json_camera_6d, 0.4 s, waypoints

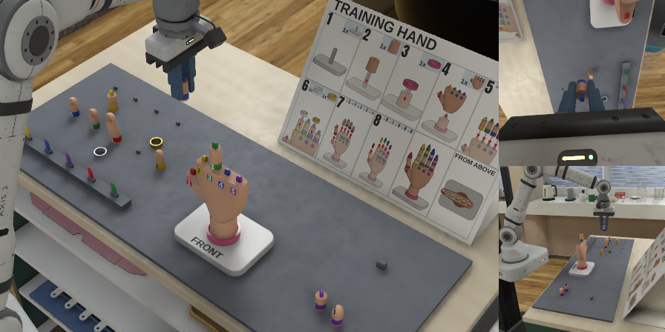R -113 -132 1347, 0 72 69, -63 53 -56, 18. Camera 1906, 0 -73 -68
{"arm": {"position": [-0.113, -0.132, 1.347], "rotation": [0.773, 0.438, -0.460, -0.635, 0.532, -0.560], "gripper": 0.018}}

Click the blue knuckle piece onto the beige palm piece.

{"arm": {"position": [-0.055, -0.076, 1.218], "rotation": [0.773, 0.434, -0.463, -0.635, 0.529, -0.563], "gripper": 0.000}}
